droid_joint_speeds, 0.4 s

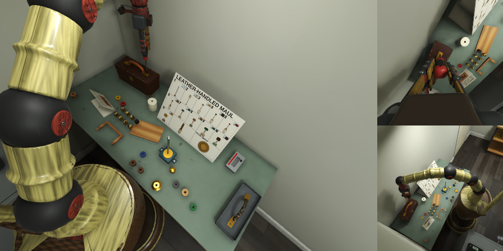R joints -2 35 18 57 0 70 85, 771 32 306, 0 0 -100, -99 -12 0, 31. Torso joints 234. Base. Camera 54 -276 886, 50 0 -87, 20 -97 12

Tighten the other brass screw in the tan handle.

[0.00, 0.01, 0.00, -0.01, 0.00, -0.01, -2.08, 0.84, 0.000, 0.000, 0.000, 0.000]
